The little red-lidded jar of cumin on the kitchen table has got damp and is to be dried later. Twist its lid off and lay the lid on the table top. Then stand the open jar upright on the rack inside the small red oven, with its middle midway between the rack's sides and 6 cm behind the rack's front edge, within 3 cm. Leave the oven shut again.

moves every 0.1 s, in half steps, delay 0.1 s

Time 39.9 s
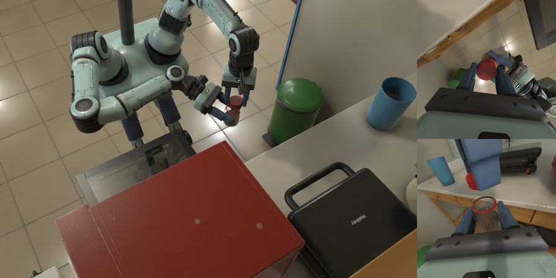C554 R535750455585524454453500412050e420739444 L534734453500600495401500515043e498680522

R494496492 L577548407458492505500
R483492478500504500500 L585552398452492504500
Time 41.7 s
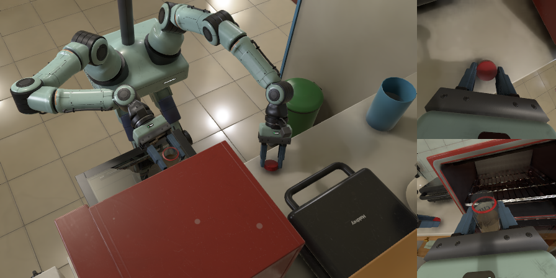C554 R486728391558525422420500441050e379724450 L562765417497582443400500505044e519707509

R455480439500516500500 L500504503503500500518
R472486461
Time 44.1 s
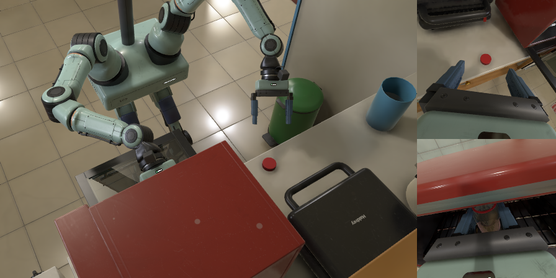C554 R495728357551524418415500447050e402728444 L561741440503565424400500496094e518678542

R500500500500500500528
hold
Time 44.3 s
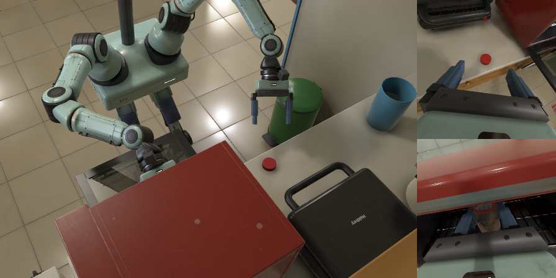C554 R495728357551524418415500447050e403728444 L561741439503565424400500496094e518678542

hold
hold
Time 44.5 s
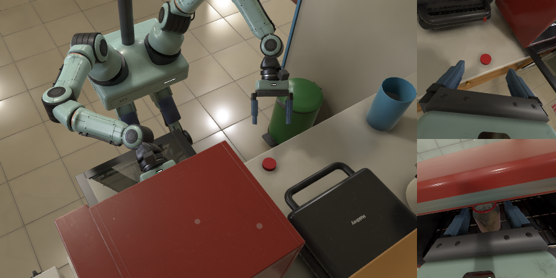C554 R495728357551524418415500447078e403728444 L561741440503565424400500496094e518678542

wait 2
R497500505
R493500513
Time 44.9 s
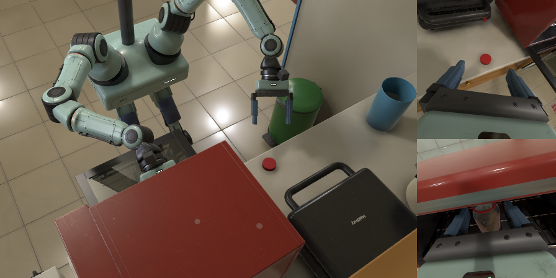C554 R495728357551524418415500447078e403728444 L561741439503565424400500496094e518678542

R481496530
R468492550
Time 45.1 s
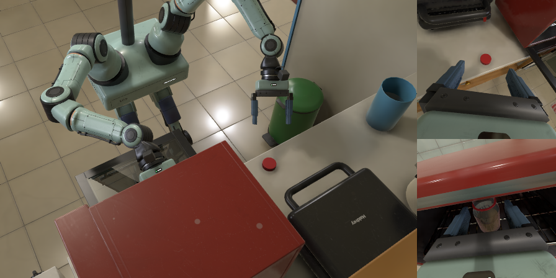C554 R494728358551524418415500447078e401728444 L561741439503565424400500496094e518678542

R453490573498498501500
R440492588498496504493e405484521
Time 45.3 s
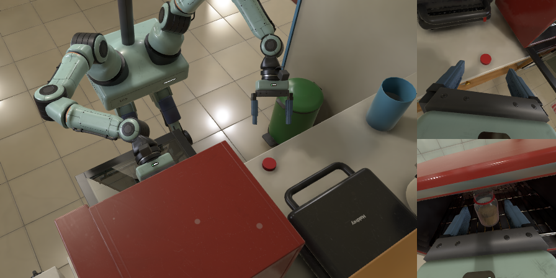C554 R491727363551524418415500447078e397727445 L561741439503565424400500496094e518678542

R429498597490492510500
R420504599480484516483
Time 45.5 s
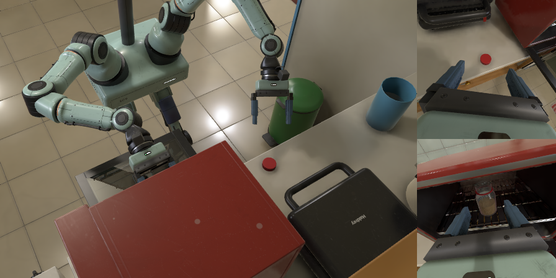C554 R485726371552524418416498446071e389725447 L561741439503565424400500496094e518678542

R411514598469476525500
R404520598461470531487
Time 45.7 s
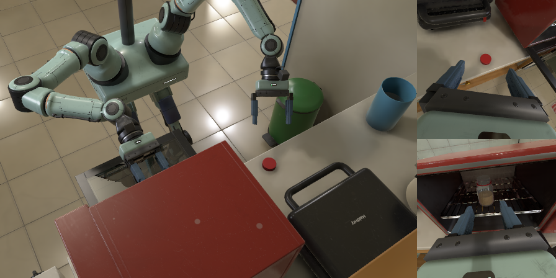C554 R478727380555520419419490442059e378724450 L561741439503565424400500496094e518678542

R400524599454466536500
R400526599453462537488
